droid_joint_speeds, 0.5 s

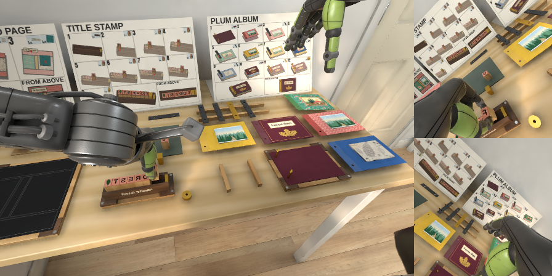R joints 99 59 -43 104 -99 115 -143, 420 -327 278, 0 0 -100, 100 0 0, 96, tips 15 -12 123, 21 106 124, 4 106 125, -13 107 122, -28 104 102. L joints 130 20 -113 126 78 -68 103, 392 16 78, 0 0 -100, -100 9 0, 7, tips 15 -31 124, 16 -60 125, 7 -45 63, -10 -43 56, -22 -42 51. Torso joints 262. Base. Camera 101 -25 417, 70 -21 -68, -28 -96 0

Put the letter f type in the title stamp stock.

[0.00, 0.00, 0.00, 0.00, 0.00, 0.00, 0.00, 0.00, 0.000, 0.000, 0.000, 0.000, 0.000, 0.000, 0.000, 0.000, 0.000, 0.000, 0.000, 0.000, 0.000, 0.000, 0.000, -0.05, -0.01, -0.04, 0.05, -0.12, 0.00, 0.12, 1.00, 0.000, 0.000, 0.000, 0.000, 0.000, 0.000, 0.000, 0.000, 0.000, 0.000, 0.000, 0.000, 0.000, 0.000, 0.000, 0.000, 0.000, 0.000, 0.000]
